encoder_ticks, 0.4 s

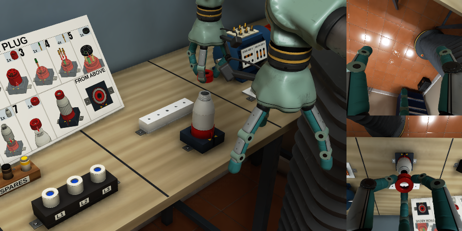R joints 109 34 -110 114 -105 90 -140, 446 -141 209, 0 0 -100, 99 16 0, 34, tips 0 -25 145, 21 13 145, -22 13 145. L joints 107 62 -86 117 -120 130 -79, 402 316 305, 0 0 -100, 0 -100 0, 142, tips 0 82 147, 71 -41 147, -71 -41 147. Torso joints 437. Camera 613 891 729, -7 -85 -53, -100 7 2
3293,2434,800,3340,851,3077,450,34,0,-25,145,21,13,145,-22,13,145,3268,2756,1070,3383,678,3522,1144,142,0,82,147,71,-41,147,-71,-41,147,437

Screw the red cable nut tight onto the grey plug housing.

3280,2430,794,3342,839,3067,460,19,0,5,129,-14,-8,120,13,-8,120,3268,2756,1070,3383,678,3522,1145,142,0,82,147,71,-41,147,-71,-41,147,437
